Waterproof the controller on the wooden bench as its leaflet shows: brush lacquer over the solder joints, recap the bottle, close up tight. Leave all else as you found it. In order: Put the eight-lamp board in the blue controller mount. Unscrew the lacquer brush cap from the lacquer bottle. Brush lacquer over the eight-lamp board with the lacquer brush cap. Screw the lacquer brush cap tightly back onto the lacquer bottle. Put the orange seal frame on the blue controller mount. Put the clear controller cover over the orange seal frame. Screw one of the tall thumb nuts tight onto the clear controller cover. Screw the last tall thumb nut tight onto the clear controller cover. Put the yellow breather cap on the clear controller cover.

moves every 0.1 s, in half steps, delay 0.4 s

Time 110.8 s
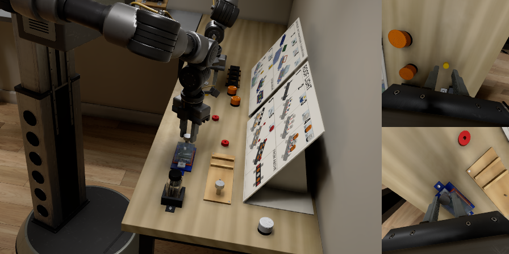C532 R519682517500600500576500435030e491584472 L538684612501600500401501514032e551582662

R500498500500382500500
R500498500500382500500e507466515
R500498500500386500500e505476510
R500500500500386500500
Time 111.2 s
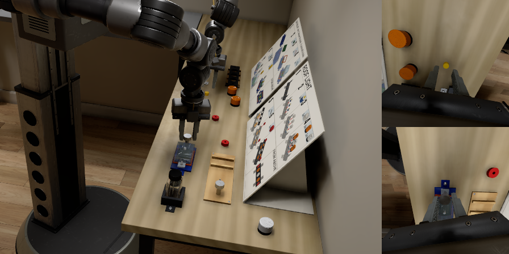C532 R519683517500600500598500522030e493578474 L538684612501600500401501514032e551582662

R500500500502384501500e500496500
R498500499500384500500e500500500
R498500499500384500500e498504493
R500500500500384500500e500500496
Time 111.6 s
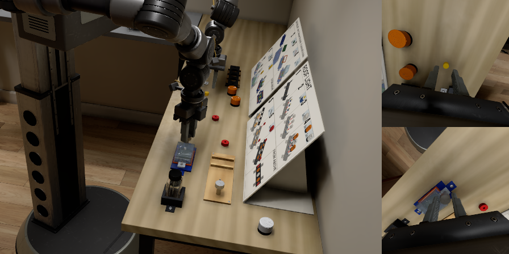C532 R518682517500600500549500587030e494572478 L538684612501600500401501514032e551582662

R500500500500384500500e499506497
R500500500500382500500
R500500500500384500500e500498500
R500498500500384500500e499504497
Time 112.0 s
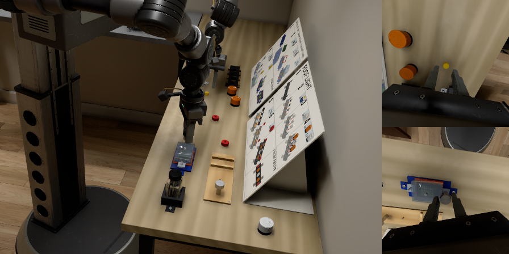C532 R518682517500600500469500595030e494572478 L538684612501600500401501514032e551582662

R500500500502384501500
R499500497500384500500e499504497
R500500500500384500500
R499500502500390500492
